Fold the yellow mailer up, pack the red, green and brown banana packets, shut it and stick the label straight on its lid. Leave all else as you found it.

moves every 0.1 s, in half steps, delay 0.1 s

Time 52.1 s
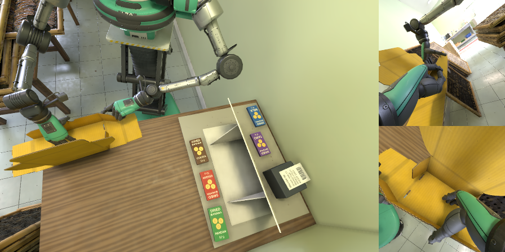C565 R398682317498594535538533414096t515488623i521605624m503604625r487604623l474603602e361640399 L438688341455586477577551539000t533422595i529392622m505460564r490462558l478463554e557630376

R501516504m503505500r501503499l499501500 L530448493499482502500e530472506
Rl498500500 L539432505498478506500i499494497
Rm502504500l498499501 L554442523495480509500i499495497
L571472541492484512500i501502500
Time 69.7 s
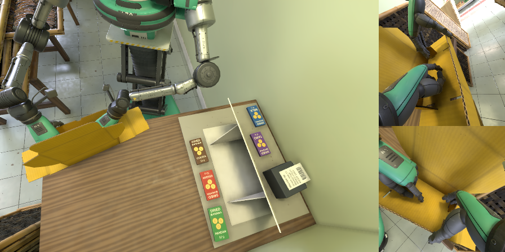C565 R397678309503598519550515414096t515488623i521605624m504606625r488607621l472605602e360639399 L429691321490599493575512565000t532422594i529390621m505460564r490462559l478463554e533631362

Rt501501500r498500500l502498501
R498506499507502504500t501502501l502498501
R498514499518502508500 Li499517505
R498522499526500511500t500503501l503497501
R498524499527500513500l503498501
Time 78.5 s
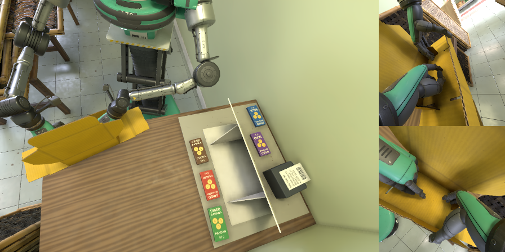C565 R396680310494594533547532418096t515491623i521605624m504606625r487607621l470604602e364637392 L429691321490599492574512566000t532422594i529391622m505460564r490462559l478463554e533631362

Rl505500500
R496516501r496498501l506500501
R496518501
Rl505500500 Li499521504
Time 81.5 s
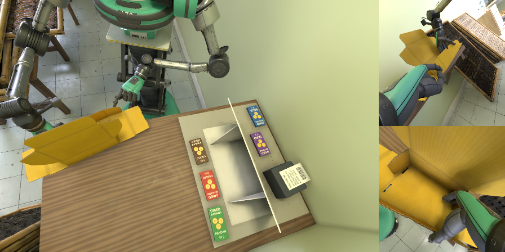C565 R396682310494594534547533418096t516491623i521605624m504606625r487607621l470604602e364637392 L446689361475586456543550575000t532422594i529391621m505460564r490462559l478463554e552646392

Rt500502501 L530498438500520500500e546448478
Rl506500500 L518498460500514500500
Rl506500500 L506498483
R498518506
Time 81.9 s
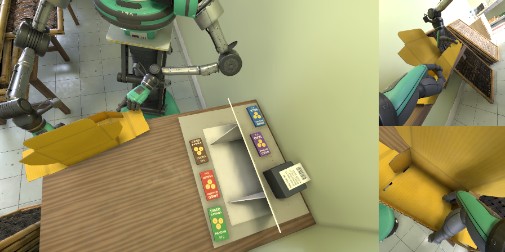C565 R396682309494594534547533418096t516490623i521605624m504606625r487608621l470604603e364637392 L451689351470586459551551570000t532422594i529392622m505460564r490462559l478463554e561636388

Rt499503501 Li499498499
Rr497499501
R497518503t498503500l506499501 Li499497499
Rt498502500r497498501l506499501 L499502497
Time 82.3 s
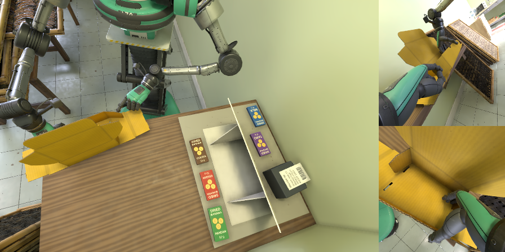C565 R396682309494594534547533418096t516490623i521605624m504606625r487608621l470604602e364637392 L451689351470586459551551570000t532422594i529392621m505460564r490462559l478463554e561636388

Rl506500500
Rt499502501l506500500
R496518505m501501500r497498501l506500500 L497502497
Rl506499501 Li499497499
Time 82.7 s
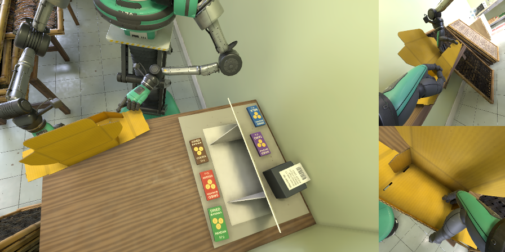C565 R396682309494594534547532418096t515491623i521605624m504606625r487608621l470604602e364637392 L451689351470586459551551570000t532422594i529391621m505460564r490462559l478463554e561636388

Rl506499500
Rt500502500r497497501
L500500477503510499500i500498500
R498518506m501501501l505500500 L498500449501522498500
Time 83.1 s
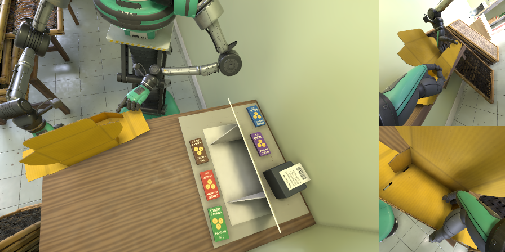C565 R396682309494594534547532418096t515491623i521605624m504606625r488607622l470603603e364637392 L451689351469586460551551569000t532422594i528390621m505460564r490462559l478463554e561636388

Rl505501500 L492500432500530500500
R498520506l505501500 L479500432502534501500i501497499
Rm501502500l505501500 L464500439502534501500e480474449
Rt500501500r496499500 L449500451500532500500i500497499
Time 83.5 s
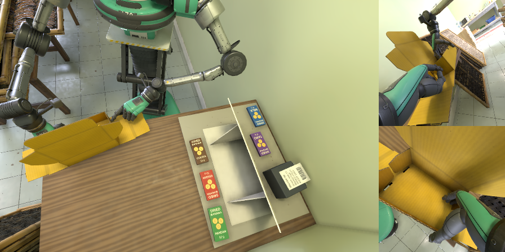C565 R396682309494594533547532417096t515491623i521605624m504606625r488606622l470603603e364637392 L448689338462586468566550556000t532422594i529391622m505460564r490462559l478463554e562630382

Rl506500500 L446500471500524500500i500496498
Rr496500500 L453500495502512501500i500499499
Rl506501500 L461500508i500499499
L465502516i501498498
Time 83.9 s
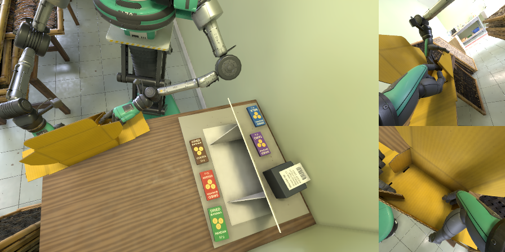C565 R396682309494594533547532417096t516491623i521605624m504606625r487606622l470604603e364637392 L438689334457586474573551546000t532422594i528389621m505460564r490462559l478463554e555629373

Rm502503501r497500500 L475502511501500498500i501499499
Rl506501500 Li501500499
Rl506501500 L505486498500496500500t501499500i501501500
Rm502504500l506501500 L522468493500490500500
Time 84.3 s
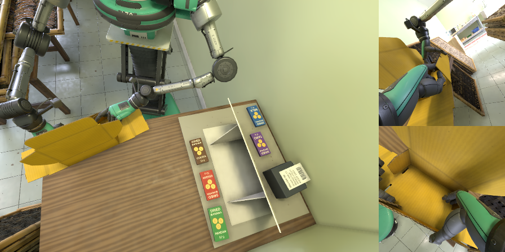C565 R396682309494594533547532418096t514490622i521605624m503605626r488607622l470604603e364637392 L434689336458587474573550547000t532423594i528389620m505460564r490462559l478463554e551630371

Rt502502501l506500500 L532446498497484501500t501499500i501501500e533476507
Rl506500500 L535432514496482505500i501500500e541478516
Rl507499501 L547446535492482510500i500500501e551490543
Rm503504500l506500500 L565474550490484511500e563500570
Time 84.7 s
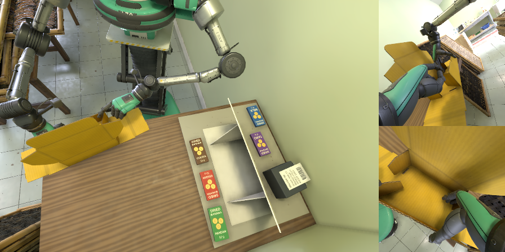C565 R396682309494594533547532417096t515490623i521605624m503605626r488607621l470604602e364637392 L441677338458585467566553553000t533422594i530390620m505460564r490462559l478463554e558626373

Rm503505499l506500500 L578498556487486513500i499501501e566500586
Rr495500500l507499501 L582512556487488514500e561492586
Rr495499500l507499500 L581526553487490514500
L577542552487492513500
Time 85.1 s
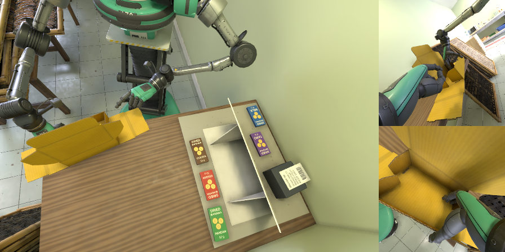C565 R396682309494594533547532418096t515490623i521605624m505607625r488607621l470604602e364637392 L458676349454577455554564554000t533422594i529390621m505460564r490462559l478463554e571625389

Rl507498501 L570560547485492512500
L562572542485492512500
Rl507498501 L557578538487492513500
Rm500501500 L553578535487494513500
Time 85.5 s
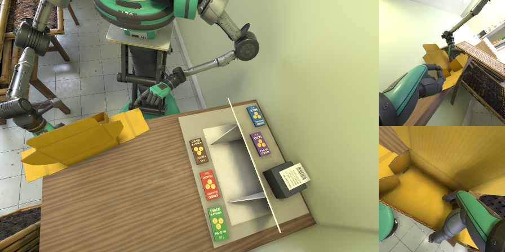C565 R396682309494594533547532418096t515490623i521605624m506608625r488607621l469604602e364637392 L471686357451568445546573551000t533422594i529390621m505460564r490462559l478463554e576624400

Rm499501501r496500501 L538556524490496509500
L516526510
Rm499500501l508499500
Rl508499500
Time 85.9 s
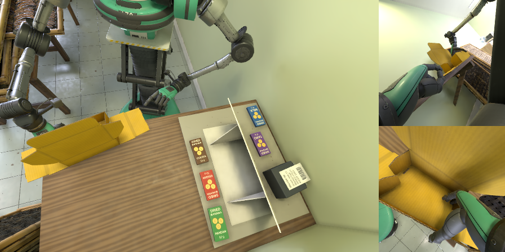C565 R396682309494594533547532418096t516490623i521605624m506608625r487607622l469604603e364637392 L479697363449561439539579547000t533422594i529390621m505460564r490462559l478463554e574629403

Rm498500500
Lt500504504m500501502
Lt498521520i497501501m500501517r500504506l501501502
Rm498499501r496498500 Lt492549531i495503502m500484546r499498536l502504518
Rm497499501 Lt486573526i493504502m499456557r497470559l499489545
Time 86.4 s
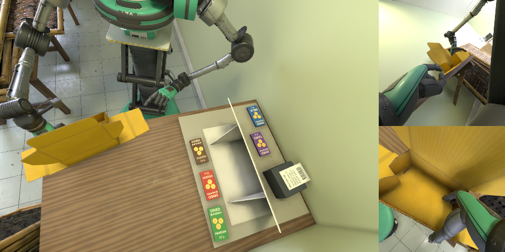C565 R396682309494594533547532418096t516490623i521605624m505608625r487608622l469604603e364637392 L479697363449561440539579547000t532432606i527390622m505462573r490465562l478463556e574629403

Lt487566512i495504502m499436543r498435555l494452551
Rm497498501 Lt489547499i497502501m499448517r499438529l491434531
Lt494523496l495445504
Rr497500500 Lm500490499r500483498l499473492
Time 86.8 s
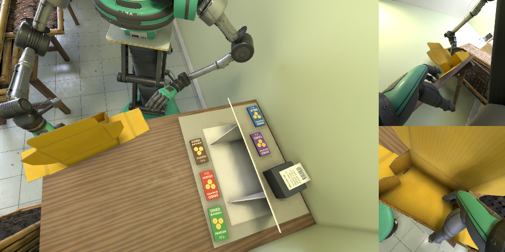C565 R396682309495594533547532418096t516490623i521605624m505608625r487606622l469604603e364637392 L479697363449561440539579547094t517506625i521394624m504400626r488406624l472413609e574629403

Rm497497501 Lr499490498l501490495
Ll500494497
Rr497501500l509499500 Lm500499500r500497499
hold
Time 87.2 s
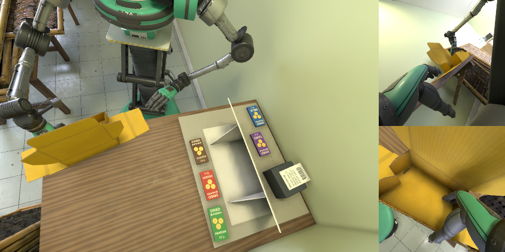C565 R396682309495594533547531418096t516490623i521605624m504607625r487606622l469604603e364637392 L479697363449561440539579547096t516512623i521394624m504394625r487394622l472397603e574629403

Rm497497501
hold
hold
Rt500502500m498497500
Rm499497500l509499500
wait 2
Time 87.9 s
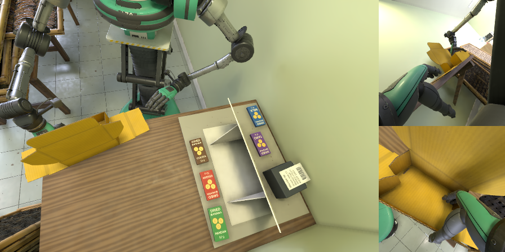C565 R396683309495594533547532418096t516491623i521605624m502605625r487607622l469604603e364637392 L479697363449561440539579547096t515512623i521394624m504394625r488393621l472396602e574629403

Rm500499501l509498500
Rm501500501
hold
hold
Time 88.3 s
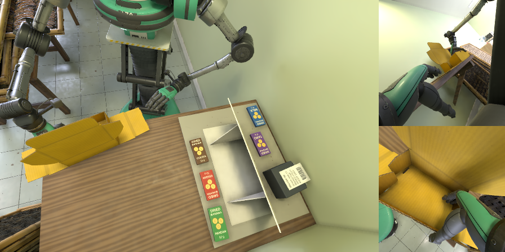C565 R396682309494594533547532417096t515491623i521605624m502605625r488607622l470604603e364637392 L479697363449561440539579547096t515512623i521394624m504394625r488393621l472396602e574629403

Rm502501501
Rr497499500l509498501
Rm502501500l510497501
Rm502502500l510496502
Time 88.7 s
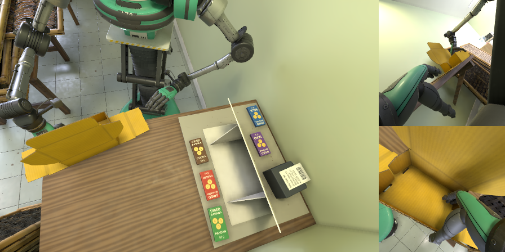C565 R396682309494594533547532417096t515491623i521605624m503605626r488607622l470604602e364637392 L479697363449561440539579547096t515512623i521394624m504394625r488393621l472396602e574629403

Rr496500500l510495502
Rm502502500
Rm502503500r496501500
Rr495501500
hold
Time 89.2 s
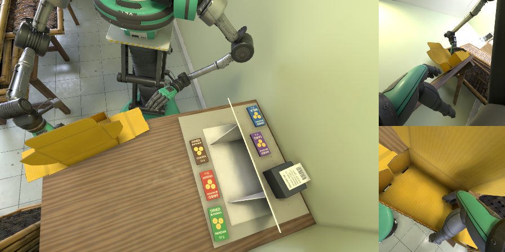C565 R396682309494594533546532417096t515491623i521605624m503605625r488607622l470603603e364637392 L479697363449561440539579547096t515512623i521394624m504394625r488393621l472396602e574629403

Rm502504500l509496502
hold
Rm503505500
Rl508496501
Rr495501500l508497501
hold
Rm502505500l508498501
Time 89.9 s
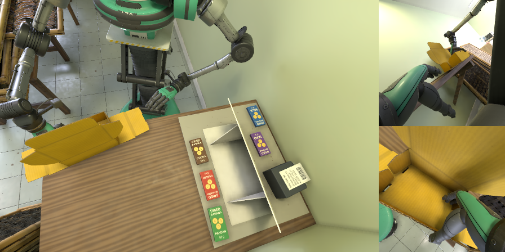C565 R396682309494594533547532417096t516491622i521605624m505605626r488606622l470602603e364637392 L479697363449561440539579547096t515512623i521394624m504394625r488393621l472396602e574629403

Rm501505500
Rl508498501
Rm500504499r495500499
Rl508498501
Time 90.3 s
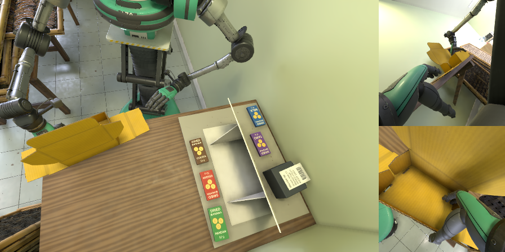C565 R396682309494594533547532417096t516491623i521605624m506608625r488607622l470603603e364637392 L479697363449561440539579547096t515512623i521394624m504394625r488393621l472396602e574629403

hold
Rm499501500
Rl508498501
Rm498500501r495501500
Rm498499501
Rl508498501
Rm498499501
Rm497498501r496501500 L496508499500504500500t500498501i500502501m500502500r500503500l500501501
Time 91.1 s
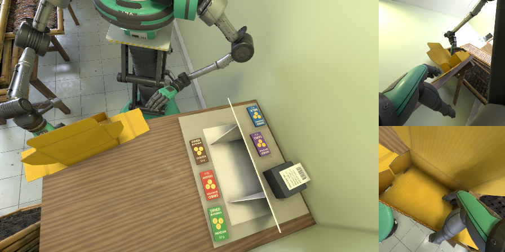C565 R396682309494594533547532418096t516491623i521605624m505609625r487607621l469603603e364637392 L479697363449561440539579547096t515512623i521394624m504394625r488393621l472396602e574629403

L491524497499512502500
Rm497497501l508498501 L487536495497520503500t500496501i500504501m500505500r500505500l500503502e481518476
Rl508499501 L485542495496522505500t500491502i500506501m500501500r500503500
Rr497500500l509499501 L480536491497520503500t500497501i500501501m500501500l500499500
